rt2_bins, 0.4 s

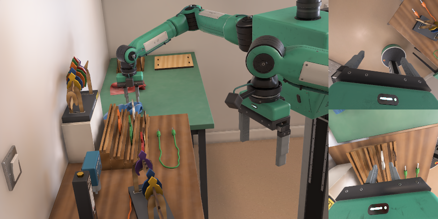R 443 -603 125, 0 1 -100, -89 45 1, 34. L 528 346 375, 0 -1 -100, -1 -100 1, 110. Camera 1054 950 852, -40 -81 -43, -88 47 -7

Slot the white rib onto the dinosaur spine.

0 128 128 119 126 127 126 176 128 128 128 128 128 128 0
